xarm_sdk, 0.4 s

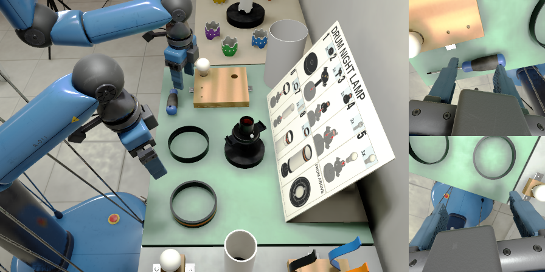R 383 -49 1004, 15 8 -98, 48 -87 0, 94. L 431 286 909, -2 2 -100, -43 -90 -1, 55. Base. Camera 525 -444 1554, -4 62 -78, 100 1 -5
right.set_servo_cartesian([382.6, -48.8, 1003.5, 179.9, -10.0, 29.0])
right.set_gripper_position(850)
left.set_servo_cartesian([430.6, 285.9, 908.6, -179.4, 1.5, -25.7])
left.set_gripper_position(494)
base.move(0.0, 0.0, 0.0)

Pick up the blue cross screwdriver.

right.set_servo_cartesian([382.8, -48.8, 1003.4, 179.9, -10.0, 29.0])
left.set_servo_cartesian([406.7, 307.8, 890.5, -180.2, 0.7, -61.5])
base.move(-0.1, 0.2, 0.0)
